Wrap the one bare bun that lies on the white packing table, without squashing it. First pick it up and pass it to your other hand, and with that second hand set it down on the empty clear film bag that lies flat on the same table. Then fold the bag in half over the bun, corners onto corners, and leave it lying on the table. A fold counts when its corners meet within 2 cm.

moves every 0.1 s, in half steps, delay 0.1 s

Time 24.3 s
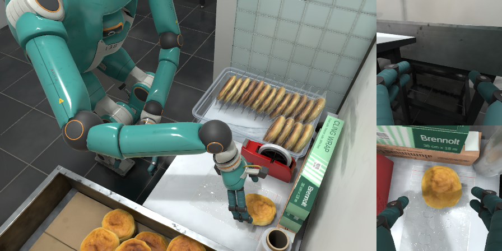C549 R537675339539591488465502406102t500440646i512559646m488559646e439628357 L453699379482508402402500518098t500558646i512444647m488443647e479665504

R496502507511504535500
R497502505510504532500
R497500505510506532500
R495500504510504530500
R497500505506502523500
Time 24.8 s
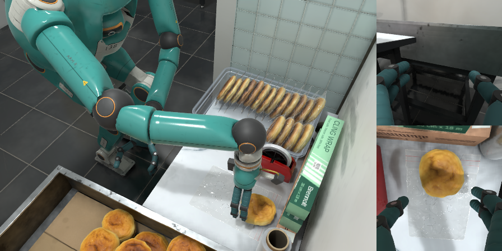C549 R535675341508600497460500408102t500440646i512559646m488559646e457618364 L453699379482508402402500518098t500558646i512444647m488443647e479665504

R499500502503502513500
R500500500
hold
hold
R501518498
R501534498
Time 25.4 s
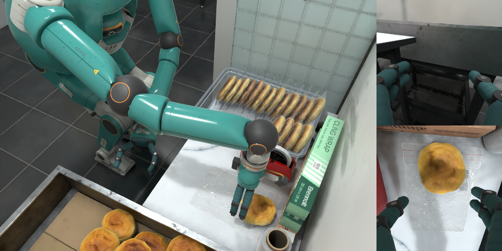C549 R534676342500600499459499409102t500440646i512559646m488559646e465613369 L453699379482508402402500518098t500558646i512444647m488443647e479665504

R501536498
R500526500
R500512500
hold
hold
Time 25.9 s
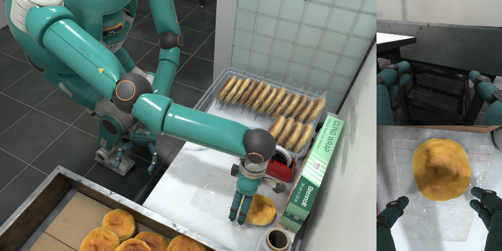C549 R534683341500600499459499409102t500440646i512559646m488559646e467613372 L453699379482508402402500518098t500558646i512444647m488443647e479665504

R500500500
hold
R500504500
R500506500
R502508501
R500508500
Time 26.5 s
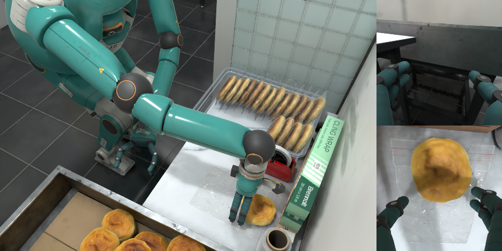C549 R534684341500600499459499409102t500440646i512559646m488559646e467613372 L453699379482508402402500518098t500558646i512444647m488443647e479665504

R500508500
R501510498
R500510500
R500510500
R498514499
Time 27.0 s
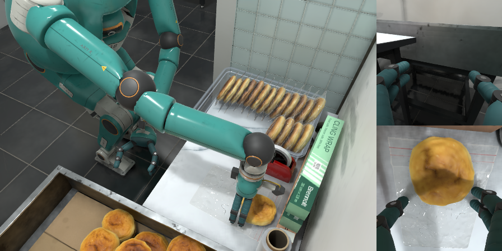C549 R535685341500600499459499409102t500440646i512559646m488559646e469613374 L453699379482508402402500518098t500558646i512444647m488443647e479665504

R500500500
R497500501
hold
hold
hold
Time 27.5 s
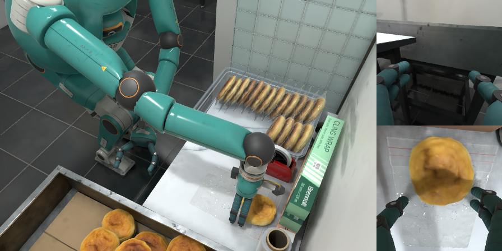C549 R534685341500600499459499409102t500440646i512559646m488559646e468613373 L453699379482508402402500518098t500558646i512444647m488443647e479665504

hold
hold
hold
R500502500
R500504500
R500506500
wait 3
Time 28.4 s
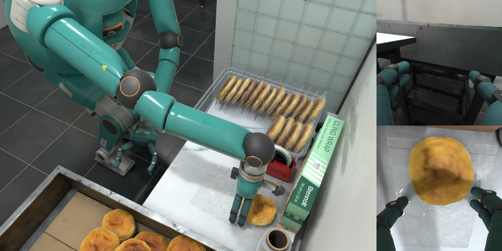C549 R535685341500600499459499409102t500440646i512559646m488559646e469613374 L453699379482508402402500518098t500558646i512444647m488443647e479665504

R495506502
R488506505
R479508510
R472508515i500500501
R464508518
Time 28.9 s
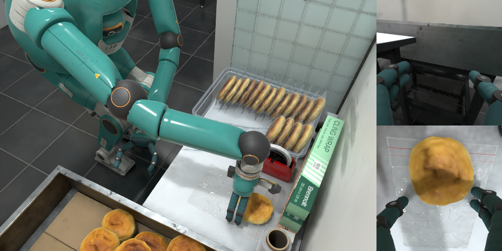C549 R532685343500600499459499409102t500440645i512559646m488559646e464617370 L453699379482508402402500518098t500558646i512444647m488443647e479665504

R455508522502498501500
R449508525
R446508526
R445508528i500499500
R443508527501498503500
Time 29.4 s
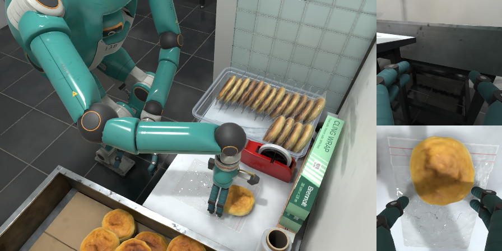C549 R518685350501600499460499408102t500440646i512560647m488559646e444627359 L453699379482508402402500518098t500558646i512444647m488443647e479665504

R443508527
R445508528t500499500i500499500
R448508527
R451508525
R458508521502498501500
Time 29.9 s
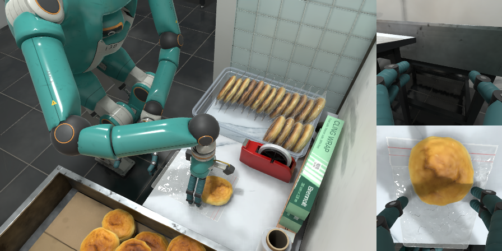C549 R505685357501600499461499408102t500439645i512559647m488559646e430630354 L453699379482508402402500518098t500558646i512444647m488443647e479665504

R467508517
R476508512
Rt500501500
hold
R496508503
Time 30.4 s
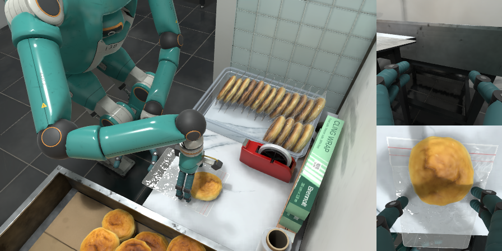C549 R500685359501600499462499408102t500440645i512559646m488559646e425631353 L453699379482508402402500518098t500558646i512444647m488443647e479665504

Rm500499501
L507500495500504500500t500490500i500506500m500508500
L525498486500512500500t500486500i500511500m500512500
L540494478501516498500i500511500m500512500
L546486476503516499500t500502500i500499500m500501500
L537474481504514500500t500504500i500498500m500499500
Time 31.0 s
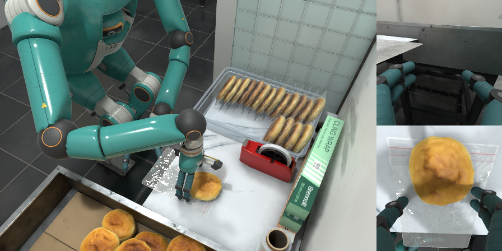C549 R500685359500600499462499408102t500440645i512559647m488560647e425631353 L460697375472509404404500528076t500547646i512453647m488454647e493657496

L523460487508508497500t500502500i500504500m500503500
Rm500498500 L513452493509502496500t500497500i500504500m500505500
L515452492511500497500t500495500i500504500
L524458488513500496500t500499500i500500499m500501500
L530462482514500494500t500499500i500501500m500501500
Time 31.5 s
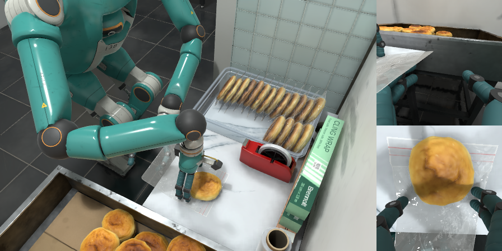C549 R500685359500600499462499408102t500440645i512559646m488559646e425631353 L465686373469517406405500531073t500547646i512455647m488457647e501654496

L538472479516500495500t500499500i500501500
Rt500500501 L541480476516500495500t500498500i500502500m500501500
L543486477516500495500t500500499i500501500
L541492481513500496500t500498500i500502500m500503500
Ri500499501m500498501 L532496485511500497500i500501500m500499500
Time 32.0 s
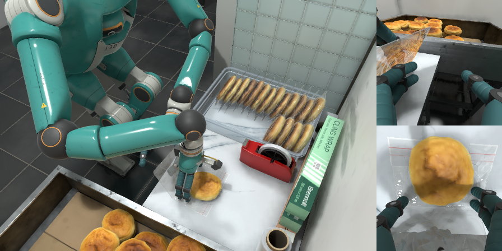C549 R500685359501600499462499408102t500440646i512559646m488559646e425631353 L477680367471534410405500531071t500546645i512456647m488458647e510644490

L515498492m500499500
hold
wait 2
Rt500500499
R503492499m500498500
R513462493i500499500
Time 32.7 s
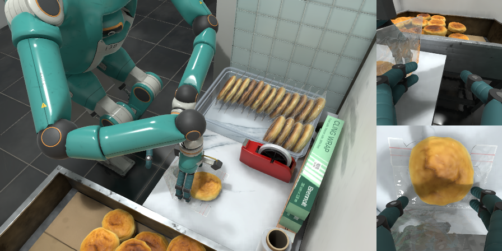C549 R500685359500600499462499408101t500440645i512559647m488558647e425630353 L479680366471536411405500531070t500544646i512457647m488457647e512641489

R534436482m500500499 L500500500
R553430471i500501499
R565434461m500502500
R568440459
R560450466 L506494496503500499500
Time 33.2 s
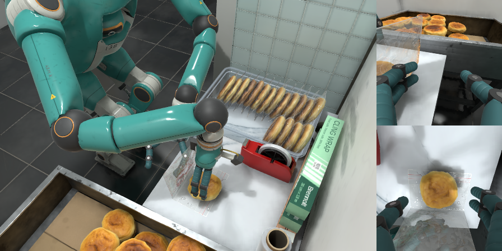C549 R514667351500600500462500408102t500440645i512559646m488559647e440620353 L479680366471536411405500531070t500544646i512457647m488457647e512641489

R548462473 L515484492507498499500
R531476482 L523476487508498497500
R513490493 L522474484509498496500
R501498498 L523476482508496497500
L523480481507496499500
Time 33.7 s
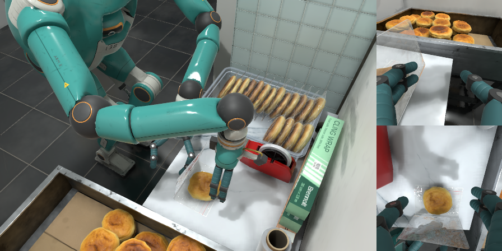C549 R521661347500600500462500408102t500440645i512559646m488559647e448615355 L484675363474542413404500529070t500544646i512457647m488457647e514637486

L529488479505496498500
L530496477504498497500
L529504479503498499500e510460471
L531510480e506462471
L530514482
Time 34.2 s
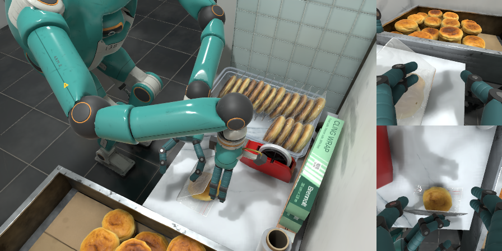C549 R521661346500600499462500408102t500440645i512559646m488559647e447615355 L492674356476546414404500527070t500544646i512457647m488457647e517627478

L527514482503500499500
L518512487
hold
hold
hold
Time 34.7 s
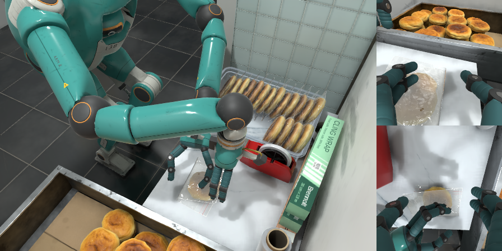C549 R521661346500600499462500408102t500440645i512559646m488559647e447615355 L496676354476547415404500527070t500544646i512457647m488457647e515625475

L500500496
L497500492
L496502491
L496502491
L496500491
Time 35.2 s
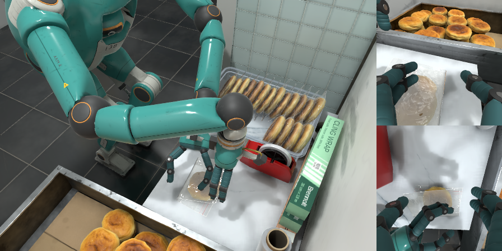C549 R521661346500600499462500408102t500440645i512559646m488559647e447615355 L496676352476547415404500527070t500544646i512457647m488457647e513626473

L495500493
L498500495
hold
hold
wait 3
L497496501
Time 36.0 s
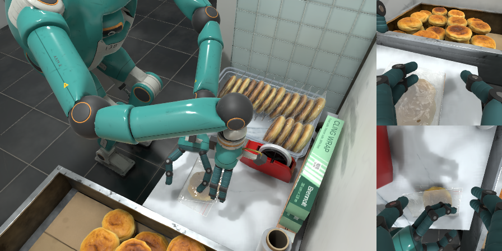C549 R521661346500600499462500408102t500440645i512559646m488559647e447615355 L495676351476547415404500527070t500544646i512457647m488457647e512626472

L496490503
L495488504
L495488502
L493490496
L490492493
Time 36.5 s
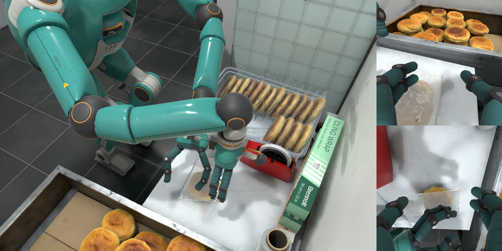C549 R521661346500600499462500408102t500440645i512559646m488559647e447615355 L494673351477547415404500527070t500544646i512457647m488457647e514623472

L488494492
L490496493
L496498495
hold
hold
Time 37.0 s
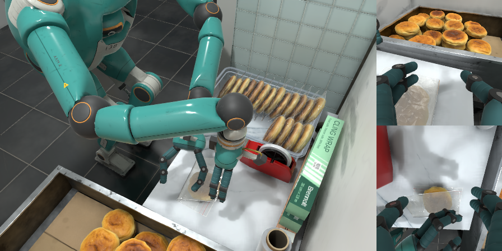C549 R521661346500600499462500408102t500440645i512559646m488559647e447615355 L492672349476547415404500527070t500544646i512457647m488457647e513622470

hold
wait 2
R491504495511502497500e487512498 L490500511
R482508491522504491500 L476500524503502499500
R476510485529506488500 L465500534505502498500
R474508485531506484500 L458502539508502497500
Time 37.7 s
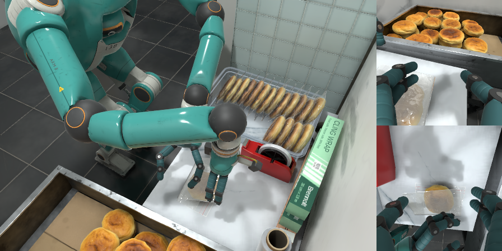C549 R518663345506599513460515410102t500440645i512559646m488559647e442617353 L487672354476549416404500528070t500544646i512457647m488457647e515623474

R472508485531506484500 L454502546508502497500
R473510486532508485500 L457504550510500498500
R473512486532508485500 L485516551515490497500
R476516490530506486500 L511528548518478496500
R488534505520504492500 L524532546517472497500
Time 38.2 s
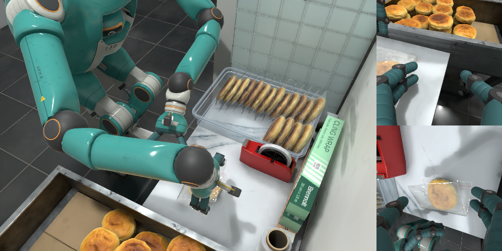C549 R511666342522589541459546421102t500440645i512559646m488559647e431622350 L481676367484559421402500520070t500544646i512457647m488457647e515634484

R501552521508502497500 L525530540517472497500
R506552523 L522526532515478497500
R504540518 L513520523510484498500
R502522510 L509510514505490498500
hold
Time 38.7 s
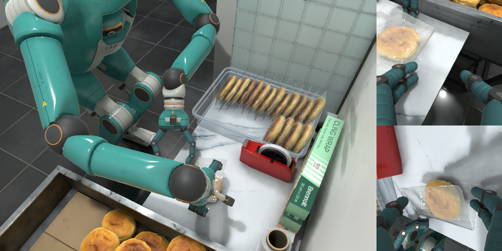C549 R511677347523587544459549423102t500440645i512559646m488559647e430628353 L487682376500568427400500501070t500544646i512457647m488457647e513640489

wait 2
R502502501
R500504500
R500506500
R500506500
R500506500
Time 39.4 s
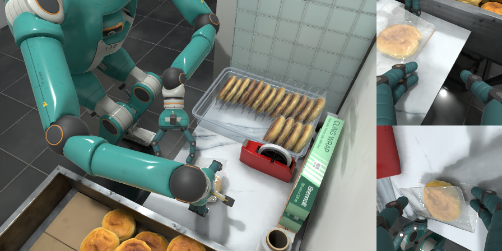C549 R512678347523587544459549423102t500440645i512559646m488559647e431628353 L487682376500568427400501501070t500544646i512457647m488457647e513640488

R500508500
R500508500
R500500500
hold
hold
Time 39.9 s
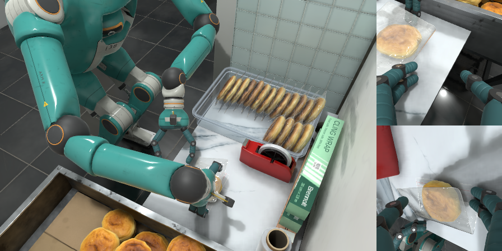C549 R512678347523587544459549423102t500440645i512559646m488559647e431628353 L486682376500568427400501501070t500544646i512457647m488457647e513640488

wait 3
R500500500501500498500 L504500497
L510502494
L511502492
L510502494
L510500494
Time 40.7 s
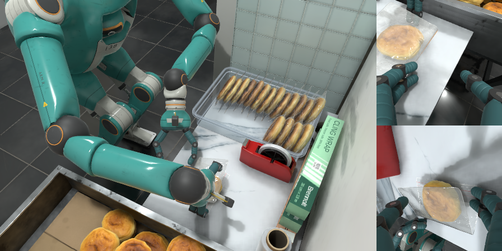C549 R512678347523587544459550424102t500440645i512559646m488559647e430628353 L488682375500568427400501501070t500544646i512457647m488457647e513639488

Rm500501499 L510496494
L509496496
L509496496
hold
Rm500500501
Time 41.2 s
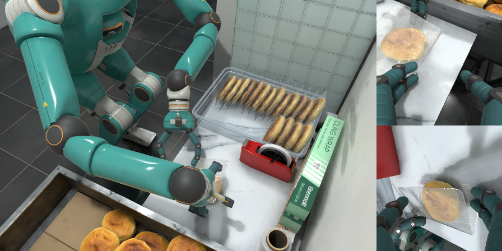C549 R512678347523587544459550424102t500440645i512559646m488560646e430628353 L491682373500568427400501501070t500544646i512457647m488457647e514638487

L500500500
hold
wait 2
L504494502
L506486501
Rm500500499 L512488499
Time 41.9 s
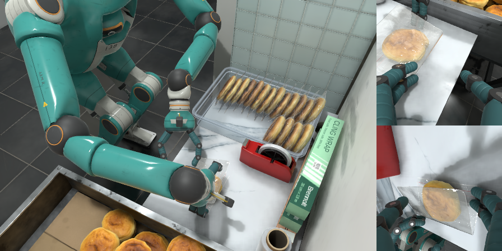C549 R512678347523587544459550423102t500440645i512559646m488559647e430628353 L491681373500568427400501501070t500544646i512457647m488457647e515637487

L514494498
L513504497
L509512496
L506516496
L506514496
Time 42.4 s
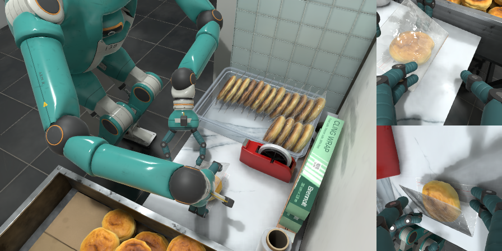C549 R512678347523587544459550424102t500440645i512559646m488559646e430628353 L494681372500568427400501501070t500544646i512457647m488457647e515636487

L505510498
hold
hold
hold
L495482502
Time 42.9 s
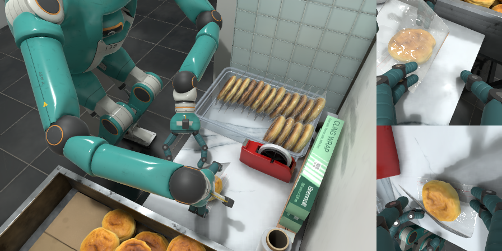C549 R512678347523587544459550424102t500440645i512559646m488559646e430628353 L495683372500568427400501501070t500544646i512457647m488457647e515637487

L491466500
L486464484
L480474465
L476482454
L478486451
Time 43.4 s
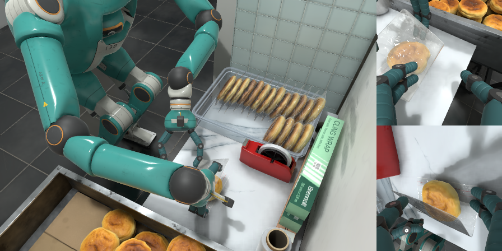C549 R512678347523587544459550424102t500440645i512559646m488559646e430628353 L491675366500568427400501501070t500544646i512457647m488457647e513633480

L479488449
L479492449
L479496449
L478498451
L483498455
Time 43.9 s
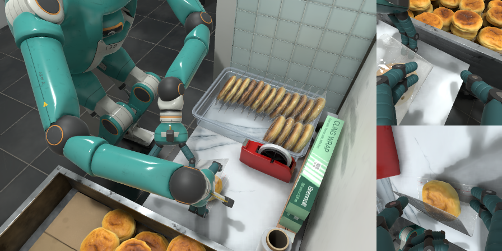C549 R512678347523587544459550424102t500440645i512559646m488559646e430628353 L485673352500568427400500501070t500544646i512457647m488457647e504628467

L485498463
L492500480
L498500495
hold
hold
L499508497
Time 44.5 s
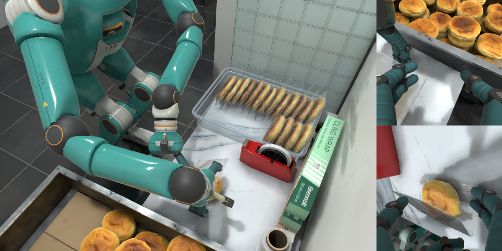C549 R512678347523587544459550424102t500440645i512559646m488559646e430628353 L483673347500568427400501501070t500544646i512457647m488457647e499626462

L499518497
L496520498
L496518498
L494520499
L492520503
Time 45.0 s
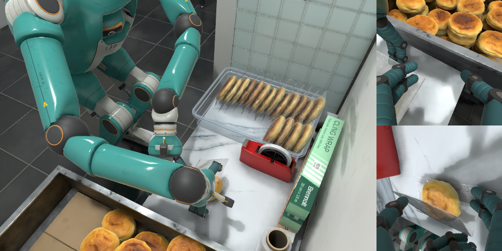C549 R512678347523587544459550424102t500440645i512559646m488559646e430628353 L482678346500568427400501501070t500544646i512457647m488457647e496627461

L492518503
L493516501
L493514501
L495510502
hold
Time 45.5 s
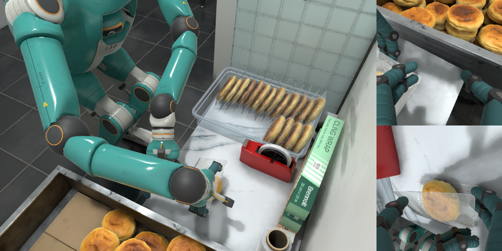C549 R512678347523587544459550424102t500440645i512559646m488559646e430628353 L480682346500568427400501501070t500544646i512457647m488457647e494629461

L500502500
Rm500500501
hold
R500498500499500502500
R497492492493504505500
R496482487485510508500
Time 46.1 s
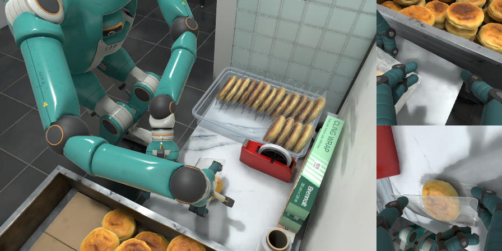C549 R511677346522588542457547423102t500440645i512559646m488559647e430627353 L480683347500568427400501501070t500544646i512457647m488457647e494629461

R493472487478508511500
R492468494475502514500 L500496500
R495466504474500516500 L498482504
R497470514474500516500 L494466508
R502472523474498516500 L486456518
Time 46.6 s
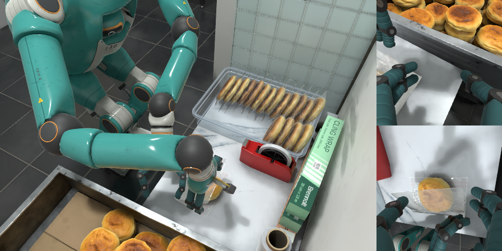C549 R510669345512597519450522416102t500440645i512559646m488559647e430622350 L479679347500568427400501501070t500544646i512457647m488457647e496629462

R505476530476500517500 L476450528
R509482534477500515500 L468454535498502499500
R509490534480498512500 L463460537497504501500
R505496521489500508500 L459464540495504502500
R501500507 L460464538495504502500
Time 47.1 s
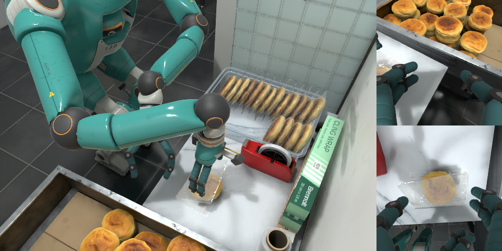C549 R511665352500600500449500414102t500440645i512559646m488559647e438620352 L470666357498566425400500503070t500544646i512457647m488457647e503631468

R501500503500500500500 L462468534496504500500
L469474529497504501500
L483486516
hold
L500500500
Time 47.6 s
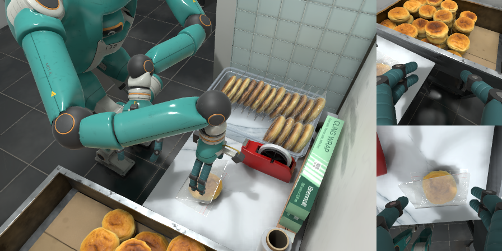C549 R511665353500600500449500414102t500440645i512559646m488559647e438620352 L464661363496564424400500505070t500544646i512457647m488457647e505632471

hold
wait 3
R502504501502492492500t500504500i500495500m500497499
R504506502504484484500t500505500i500494500m500496499
R504506500506480479500m500496499
R504506500506478476500t500500501i500499500m500499500
